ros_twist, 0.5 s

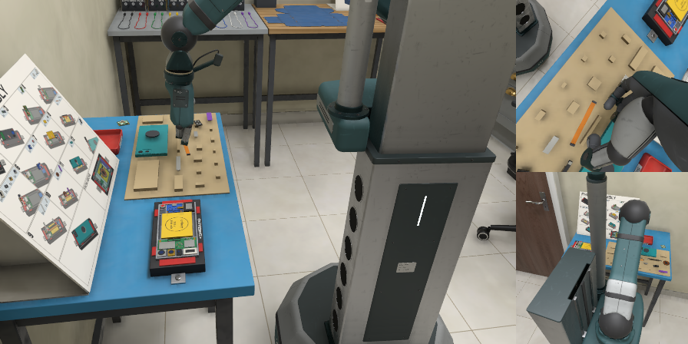R 48 535 64, 60 5 -80, -80 6 -59, 28, tips 16 17 108, 16 75 108, 7 43 74. Base. Camera -927 448 542, 85 -8 -53, -8 -100 3

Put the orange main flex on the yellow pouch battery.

twist: {linear: {x: -0.009, y: -0.006, z: -0.006}, angular: {x: 0.37, y: 0.21, z: -0.98}}
gripper: {position: 0.008}
thumb: {thumb_x: 0.002, thumb_y: 0.019, thumb_z: 0.001}
index: {index_x: 0.004, index_y: -0.018, index_z: 0.000}
middle: {middle_x: 0.000, middle_y: 0.000, middle_z: 0.000}
cmd_vel: {linear: {x: 0.000, y: 0.000}, angular: {z: 0.000}}
